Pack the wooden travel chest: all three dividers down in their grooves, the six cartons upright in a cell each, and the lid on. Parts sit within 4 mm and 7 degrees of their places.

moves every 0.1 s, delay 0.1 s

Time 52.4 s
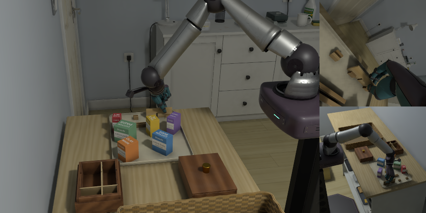C526 R506667591539592509483498599000t515539624i524554625m506554625r490540562l479539556e549552571

R500462500l500500498e516477499
R498453493500495501500t501508498i499496499r500501497l500500498e519470494
R493451481500487501500l500501498
R488459468500476501500t501508498r500501498
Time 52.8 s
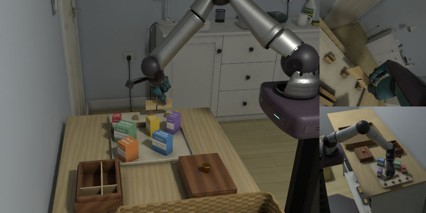C526 R505656590538592510481498598000t515539624i524554625m506554625r490540558l479540553e553545571

R483471457500468500500r500501498l500501499
R480482451500463500500l500501499e509480483
R479489448499461501500e507485486
R479492447499460501500m500497499r499502499e506488488
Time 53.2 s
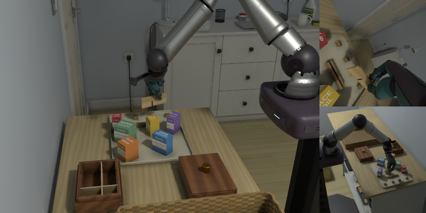C526 R499646577532592522448498586000t515539624i524554626m506554625r490541556l478541551e558536565

R480494447499460501500e505489489
R480495448499460501500e504491491
R480496448499459501500e504493493
R480497448499459501500e503495496
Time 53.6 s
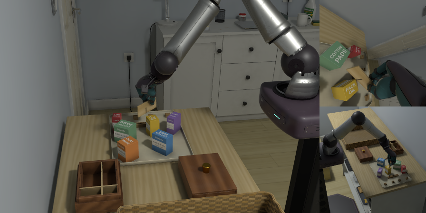C526 R491645561519593533416498554000t515539624i524554626m506554625r490543556l478542551e560532561

R480498448498459501500
R480498449498460501500
R480499450498460500500
R480499450498460500500
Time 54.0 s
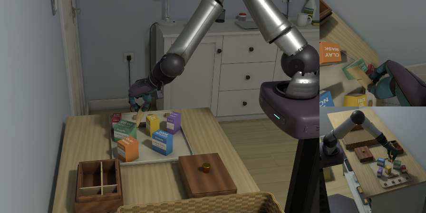C526 R484644544502593536401498511000t515539624i524554626m506554625r490543556l478542551e560531560

R479499450499459500500
R479499451498459500500
R479499451498460500500
R481499457498464501500
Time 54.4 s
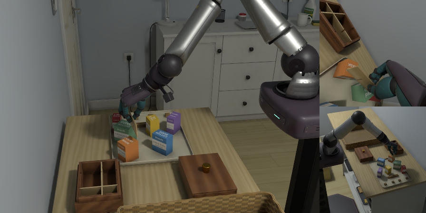C526 R476644527487594533406499466000t515539624i524554626m506554625r490543556l478542551e559532560

R485499467499472501500
R489500477499480501500
R492500482499484500500
R493500484499486500500e494498482
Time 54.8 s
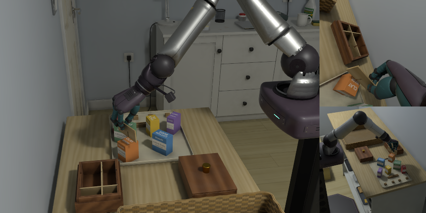C526 R471644516477594526421498439000t515539624i524554626m506554625r490543556l478542551e556534557

R493499484499486500500e494498482
R492500482499486500500t502507498i498495498m500496498e491511505
R490500480499484500500
R490500478499482500500
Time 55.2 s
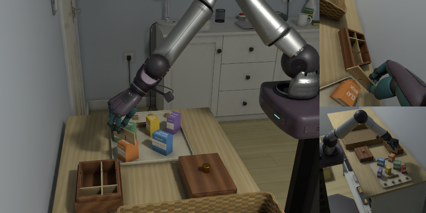C526 R468645510474594522432498427000t515539624i523553626m507554625r490543556l478542551e554534553

R489499478499480500500
R487498473500476500500
R483499465500470500500
R479501458499464500500
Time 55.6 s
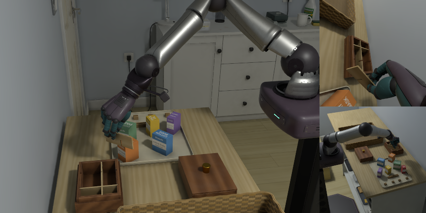C526 R464645502471594515450498413000t515539624i523553625m507554625r490543556l478542551e549551570

R477503454499460500500
R476505454499460500500
R477508456499462500500
R481512463499469500500
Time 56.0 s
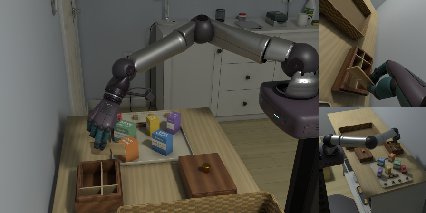C526 R456646486468595501490498401000t515539624i523553625m507554625r490543556l478542551e539579572

R486514474499478500500
R492512486499487500500
R497507494
hold
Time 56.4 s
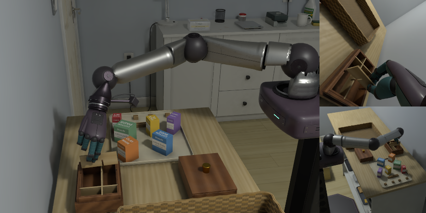C526 R451650478469595493514497401000t515539624i523553625m507554625r490543556l478542551e532592560

hold
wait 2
R500500500
R500501499500500499500
R500502499
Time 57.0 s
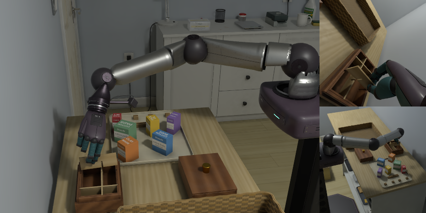C526 R451651477469595492515497401000t515539624i523553625m507554625r490543556l478542551e531593559

R501502498499500498500t501508497i500496498
hold
hold
hold
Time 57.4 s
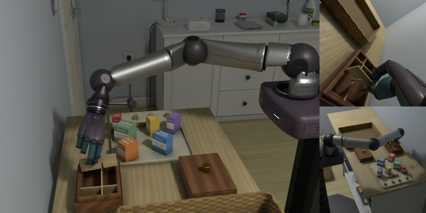C526 R451652477471595491515496401000t515539624i524553625m507554625r490543556l478542551e531594557

hold
hold
R501499501
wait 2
R500500501499500501500
R499501502498500502500
R499504502498500503500
R500505501
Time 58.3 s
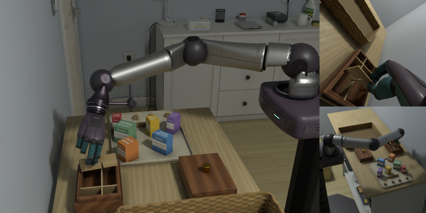C526 R451652477470595491515495401000t515539624i524553625m507554625r490543556l478542551e531594558

R500506500
R499504500
R499503500500500502500
R501503500499500505500
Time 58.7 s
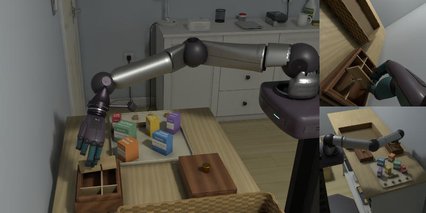C526 R450654477469594490516494401000t515539624i524553625m507554625r490543556l478542551e531596559

R503504501499500507500
R504505501499500507500
R504505501499500506500
hold
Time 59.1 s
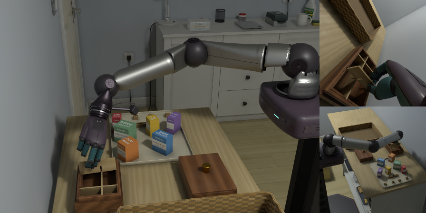C526 R450655477463592489516494401000t515539624i524553625m507554625r490543556l478542551e532596561

hold
hold
hold
hold
